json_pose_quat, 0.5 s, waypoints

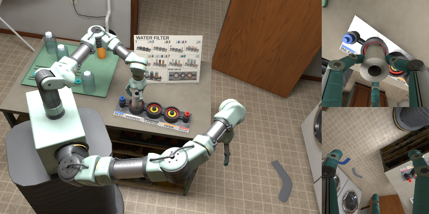R 599 -284 321, 0 0 -100, 0 100 0, 142, tips 0 -82 147, 71 41 147, -71 41 147. L 450 241 127, 1 3 -100, 88 47 3, 47, tips 0 30 146, 28 -17 146, -27 -16 146. Base. Camera 60 -722 1321, 31 55 -78, 92 -39 9
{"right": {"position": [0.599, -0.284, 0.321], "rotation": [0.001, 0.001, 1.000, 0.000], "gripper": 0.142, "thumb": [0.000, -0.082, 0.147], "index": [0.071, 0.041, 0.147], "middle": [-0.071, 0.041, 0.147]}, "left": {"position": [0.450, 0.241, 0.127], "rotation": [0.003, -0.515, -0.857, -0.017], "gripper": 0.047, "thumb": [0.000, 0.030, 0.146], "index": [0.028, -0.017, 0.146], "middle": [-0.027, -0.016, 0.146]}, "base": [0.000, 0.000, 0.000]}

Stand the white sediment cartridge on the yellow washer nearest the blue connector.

{"right": {"rotation": [-0.001, 0.001, 1.000, 0.000]}, "left": {"position": [0.450, 0.240, 0.125], "rotation": [0.000, -0.511, -0.860, -0.016], "gripper": 0.056, "thumb": [0.000, 0.034, 0.146], "index": [0.032, -0.019, 0.147], "middle": [-0.032, -0.019, 0.146]}}
